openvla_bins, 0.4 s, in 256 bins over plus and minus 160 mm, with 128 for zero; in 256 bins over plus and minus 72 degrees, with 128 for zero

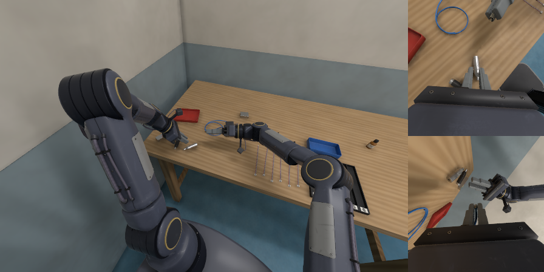R 25 -21 736, -98 -1 21, -21 -6 -98, 8. L -91 18 765, 53 45 72, 30 69 -66, 13. Camera 643, 0 -68 -73

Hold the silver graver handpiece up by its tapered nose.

128 128 128 128 128 128 0 125 141 133 128 117 121 80
